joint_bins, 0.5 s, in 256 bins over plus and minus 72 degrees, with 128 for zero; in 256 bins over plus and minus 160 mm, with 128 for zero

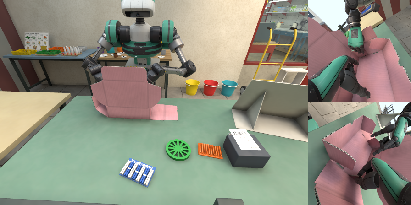R joints 37 36 -36 102 59 -72 -58, 514 -123 826, 35 -15 -93, 4 99 -14, 0, tips 15 40 124, 16 53 125, 6 45 62, -10 43 56, -22 42 51. L joints 39 32 -40 103 65 -66 -24, 487 32 861, 4 -14 -99, -41 90 -14, 64, tips 15 6 125, 15 -100 125, 6 -44 74, -10 -40 65, -21 -40 59. Torso joints 249. Base. Camera 1207 198 1297, -84 -7 -53, -8 100 1

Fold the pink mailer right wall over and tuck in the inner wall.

128 128 128 128 128 128 128 0 128 128 128 128 128 128 128 128 128 128 128 128 128 128 128 116 144 149 132 174 120 85 170 128 128 128 128 128 128 128 128 128 128 128 128 128 128 128 128 128 128 128
